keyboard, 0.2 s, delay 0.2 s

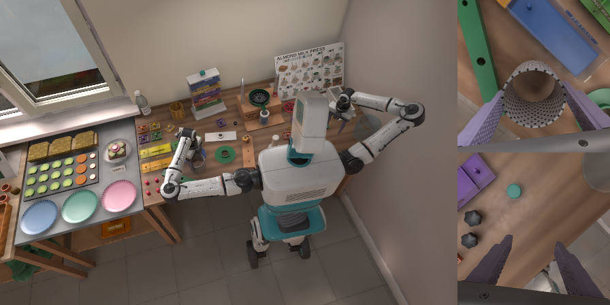R 530 1261 962, 0 100 0, 78 0 -63, 70. L -252 1301 785, 0 100 0, 40 0 92, 91. Base. Camera 1391, -5 84 54, 100 5 0

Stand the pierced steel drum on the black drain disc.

L> d22 r24 w28 x6
